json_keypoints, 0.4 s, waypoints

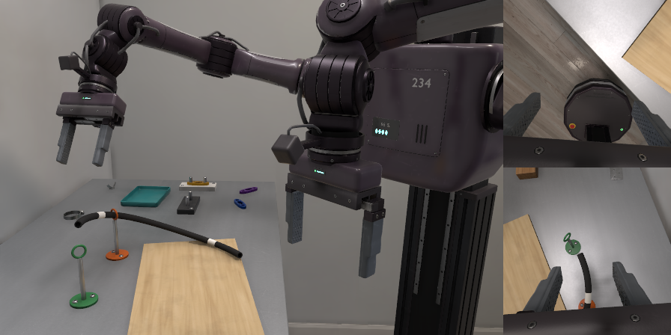R 653 -320 227, 41 34 -85, 64 -77 0, 60. L 489 124 168, 0 0 -100, 0 -100 0, 110. Camera 884 448 407, -61 -75 -25, -77 63 1
{"right": {"points": [603.5, -360.8, 328.5, 627.4, -289.4, 226.9, 678.4, -350.9, 227.1]}, "left": {"points": [489.5, 123.5, 288.1, 489.3, 58.7, 168.0, 489.4, 188.7, 168.2]}}

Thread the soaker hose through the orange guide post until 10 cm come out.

{"done": true}
